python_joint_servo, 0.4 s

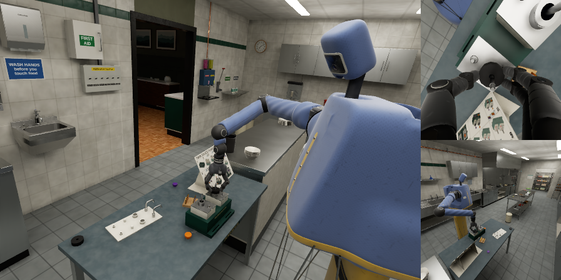R joints 88 61 -111 123 -71 -14 129, 562 -354 168, 0 1 -100, 93 37 0, 45, tips 0 -34 176, 15 33 178, -15 34 178. Torso joints 911. Base. Camera 250 842 921, 28 -90 -34, -94 -32 8
arm.servo_j([1.531, 1.061, -1.938, 2.152, -1.238, -0.237, 2.247])
arm.gripper.move(0.045)
arm.move_thumb(0.000, -0.034, 0.176)
arm.move_index(0.015, 0.033, 0.178)
arm.move_middle(-0.015, 0.034, 0.178)
torso.move(0.911)
base.move(0.000, 0.000, 0.000)

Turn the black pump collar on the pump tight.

arm.servo_j([1.523, 1.060, -1.929, 2.154, -1.242, -0.244, 2.920])
arm.gripper.move(0.031)
arm.move_thumb(0.000, -0.017, 0.171)
arm.move_index(0.015, 0.020, 0.175)
arm.move_middle(-0.015, 0.020, 0.175)
